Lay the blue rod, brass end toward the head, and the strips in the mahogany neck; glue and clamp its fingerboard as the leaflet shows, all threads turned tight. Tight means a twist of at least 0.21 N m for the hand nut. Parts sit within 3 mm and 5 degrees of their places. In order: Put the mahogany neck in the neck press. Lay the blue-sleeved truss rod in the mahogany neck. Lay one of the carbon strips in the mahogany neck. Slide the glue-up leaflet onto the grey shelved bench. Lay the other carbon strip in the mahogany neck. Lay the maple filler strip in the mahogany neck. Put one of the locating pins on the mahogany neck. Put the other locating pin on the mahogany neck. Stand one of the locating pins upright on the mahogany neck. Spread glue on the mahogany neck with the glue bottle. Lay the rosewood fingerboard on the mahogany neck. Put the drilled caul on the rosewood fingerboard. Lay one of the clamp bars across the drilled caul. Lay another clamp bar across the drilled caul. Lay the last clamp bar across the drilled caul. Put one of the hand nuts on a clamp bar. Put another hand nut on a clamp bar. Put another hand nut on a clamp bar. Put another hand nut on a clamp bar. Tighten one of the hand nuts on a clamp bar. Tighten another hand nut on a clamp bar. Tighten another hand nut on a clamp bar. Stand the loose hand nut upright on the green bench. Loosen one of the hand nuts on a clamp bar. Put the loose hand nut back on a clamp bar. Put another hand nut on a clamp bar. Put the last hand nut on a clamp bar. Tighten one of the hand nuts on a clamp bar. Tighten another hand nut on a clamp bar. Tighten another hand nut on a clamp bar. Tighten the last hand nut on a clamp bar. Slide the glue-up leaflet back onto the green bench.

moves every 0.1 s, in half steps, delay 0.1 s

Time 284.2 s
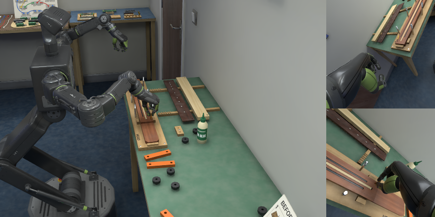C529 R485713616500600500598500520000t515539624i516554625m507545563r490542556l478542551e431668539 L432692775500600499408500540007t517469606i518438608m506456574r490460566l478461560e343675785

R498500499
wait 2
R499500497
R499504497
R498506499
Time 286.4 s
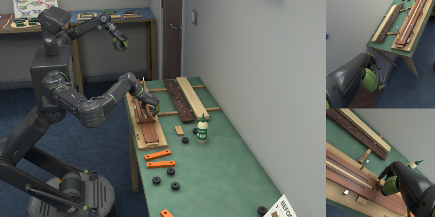C529 R485714616500600500598500520005t515532624i516562625m506543573r490541565l479539559e431669539 L432692775500600499408500540007t517469606i518438608m506456574r490460566l478461560e343675785

R499460497 L515480472500490500500t500499500
R500444500 L531486447500480500500
R500426504502500501500 L546494423500468500500
R497414512506500502500t500499500 L554496407501462498500
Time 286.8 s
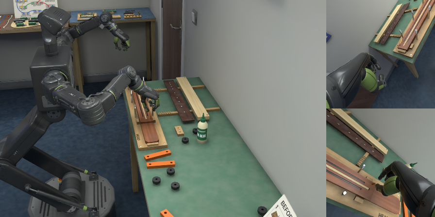C529 R485704616500600500598500520006t515532624i516562625m507544574r490541566l479539560e431666539 L437689767499600499404500530006t517468606i518438608m506456574r490460566l478461560e346672785

R488424537515500502500 L560496398501458498500
R480440565525500506500e521472523 L562498395498454499500
R475456581531500508500e525482528 L561500396498452499500e603426487
R473464587533500507500e527492529 L560502398498452499500
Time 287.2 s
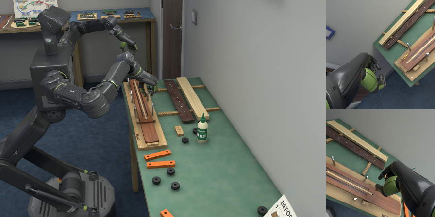C529 R481689627497599514598500520007t515531624i516562625m507544574r490541566l479539560e435660543 L450689745499600500400499498006t517468606i518438608m506456574r490460566l478461560e361662786

R471470591535500505500 L554518407501454498500
R473468592536500506500 L547542418501458498500
R473470592536500506500 L531568444498470499500
R471468591535500505500 L514584471498484499500
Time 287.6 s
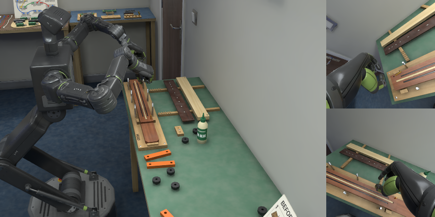C529 R475682648492592538598500520007t515531624i516562625m507544574r490541566l479539560e441659550 L462696727499600501406500466006t517468606i518438608m506456574r490460566l478461560e386647779

R469468594535500505500 L502584489
R470470592535500505500 L498572499
R475474581532500506500e525504539 L497552501e506518502
R479476567527500505500 L498530499
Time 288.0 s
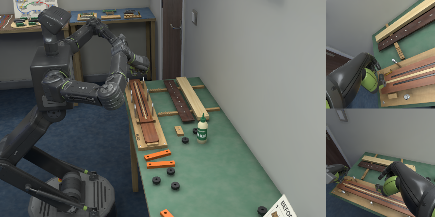C529 R469676669488579560598500520007t515531624i516562625m507544574r490541566l479539560e448660559 L463713725499600500407499462006t517468606i518438608m506456574r490460566l478461560e394652777

R483482546519500503500 L498510499
R488488526511500502500 L498502499
R494496510506500502500
R499498502
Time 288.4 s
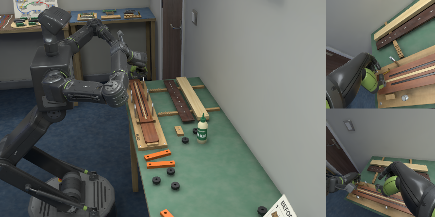C529 R466672678485571569598500520007t515531624i516562625m507544574r490541566l479539560e451661565 L463716725500600500407500462006t517468606i518438608m506456574r490460566l478461560e395653777

hold
hold
hold
L498504499
L496510500
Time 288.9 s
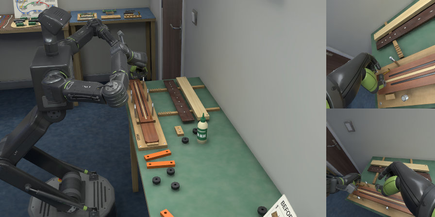C529 R466673678485571569598500520007t515531624i516562625m507544574r490541566l479539560e451661565 L463716725500600500407500462006t517468606i518438608m506456574r490460566l478461560e395653777

L496514500
L497516501
L498516499
L498512499
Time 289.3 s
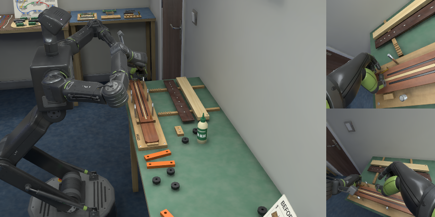C529 R466673678485571569598500520007t515531624i516562625m507544574r490541566l479539560e451661565 L463720725499600500407499462006t517468606i518438608m506456574r490460566l478461560e395655777

L497506498
hold
L498498499
Lt500496500i501505500
hold
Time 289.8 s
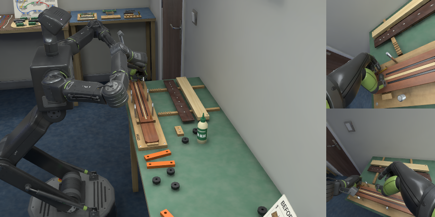C529 R466673678485571569598500520007t515531624i516562625m507544574r490541566l479539560e451661565 L462721725500600500407499462006t517468606i518438608m506456574r490460566l478461560e395656777

Li501505500
Lt500498500i500505500
Li500505500
Lt500498500i500505500
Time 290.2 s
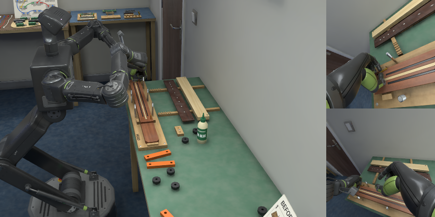C529 R466673678485571569598500520007t515531624i516562625m507544574r490541566l479539560e451661565 L463721725500600500407500462000t518464606i519444608m506456574r490460566l478461560e395656777

Lt500497500
Lt500501500i500501500
Lt500499498i500503498m500500499r500500499l501499499
Lt501497497i501504497m500500497r500500497l501499497
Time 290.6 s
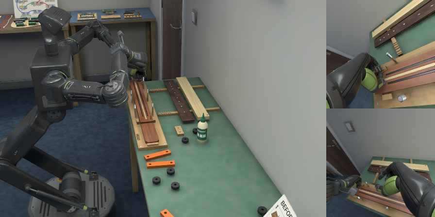C529 R466673678485571569598500520007t515531624i516562625m507544574r490541566l479539560e451661565 L463721725500600500407500462000t517463607i519447609m507456574r490460566l478461560e395656777

hold
Li501504498m500500497r500500497l501500497
Lm500500497r500500497l500500498
Lm500500497l500500498
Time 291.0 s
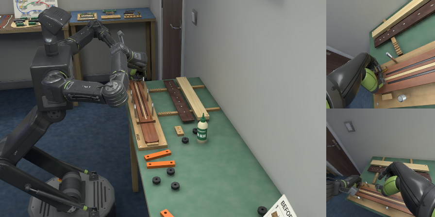C529 R466673678485571569598500520007t515531624i516562625m507544574r490541566l479539560e451661565 L462721725500600500407499462000t518463606i519448608m507456571r490460563l479460556e395656777

Lt500496498m500500497r500500497l500500498
hold
Lm500500497r500499498l500499498
hold
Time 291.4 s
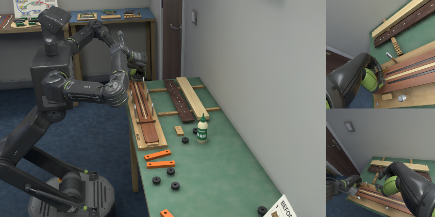C529 R466673678485571569598500520007t515531624i516562625m507544574r490541566l479539560e451661565 L463721725500600500407500462000t518463606i520448608m507456567r490460559l479460554e395656777

hold
L498492499r500499499l500499499
L498486499
L498482499
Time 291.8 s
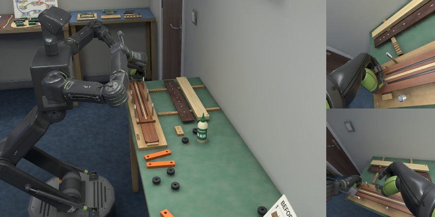C529 R466673678485571569598500520007t515531624i516562625m507544574r490541566l479539560e451661565 L463721725500600500407499462000t518463606i519448608m507456565r490459558l478459552e395656777

L498480499
L498478499
L498480499
L498488499
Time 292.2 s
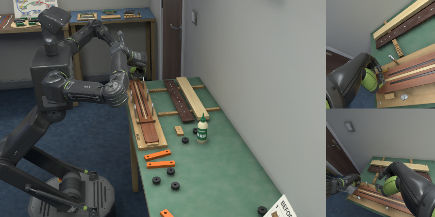C529 R466673678485571569598500520007t515531624i516562625m507544574r490541566l479539560e451661565 L462717725500600500407500462000t518463606i519448608m507456565r490458558l478459552e395655777

L498494499
hold
hold
L499490497
L499478497
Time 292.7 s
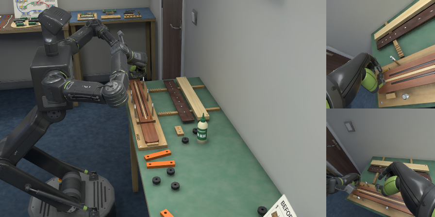C529 R466673678485571569598500520007t515531624i516562625m507544574r490541566l479539560e451661565 L462716725500600500407500462000t518463606i519448608m507456565r490458558l478459552e394654777

L498460499e495480497
L498442499e489470498
R497500501 L497426493497500498500
L497422486492502497500
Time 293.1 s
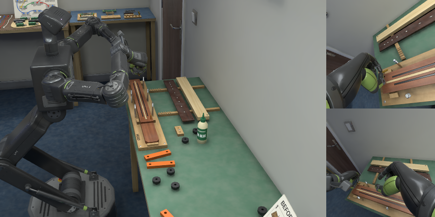C529 R466673678485571569598500520007t515531624i516562625m507544574r490541566l479539560e451661565 L463708725500600500407500462000t518463606i519448608m507456565r490458558l478459552e393650777

R497504505 L498438477486504496500
R496506507 L499458471480504494500
R497506508 L499478468475506494500
R496506510 L497488467475506494500
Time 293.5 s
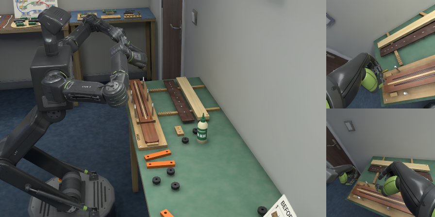C529 R466674679485571569598500520007t515531624i516562625m507544574r490541566l479539560e452662566 L462695720503599490407499465000t518463606i520448608m507456565r490458558l478459552e390647777

R495508508 L498494466477506492500
R496508507 L498494466477506492500
R496506507 L498494466475506494500
R496506507 L498494466475506494500e492510505
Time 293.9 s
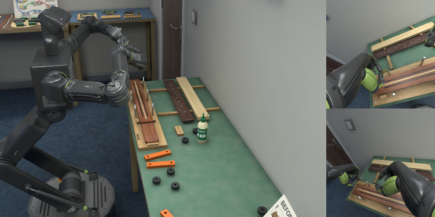C529 R465676681485571569598500520007t515531624i516562625m507544574r490541566l479539560e452663568 L463693713507596472405498469000t518463606i520448608m507456565r490458558l478459552e388651779

R496506507 L498494466477506492500e492510505
R496506507 L498494466477506492500e491512506
R496508507 L498494466475506491500
R497508508 L498494466475506494500
